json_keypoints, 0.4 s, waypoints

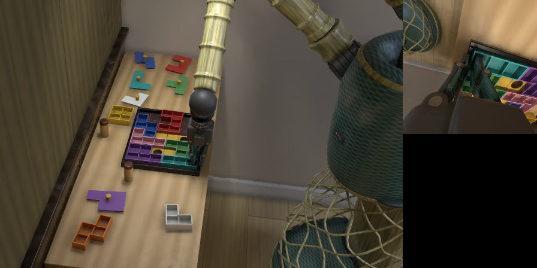R 622 -133 40, 0 0 -100, 92 -39 0, 15. Camera 1086 1117 1291, -27 -71 -65, -95 29 7
{"arm": {"points": [622.3, -132.3, 160.2, 606.3, -126.1, 40.1, 638.6, -139.6, 40.2]}}

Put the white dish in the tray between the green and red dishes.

{"arm": {"points": [622.8, -130.5, 187.6, 606.7, -124.5, 67.6, 639.1, -137.7, 67.7]}}
